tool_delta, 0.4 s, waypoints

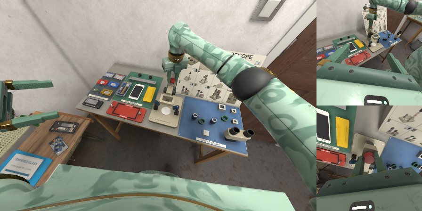R 76 386 435, 0 100 1, 97 0 24, 30. L -305 233 184, 76 38 52, 53 10 -84, 110. Base. Camera 1330, 0 82 57, 100 0 0

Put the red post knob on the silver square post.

R501500497500500500470 L500499500 B500500500
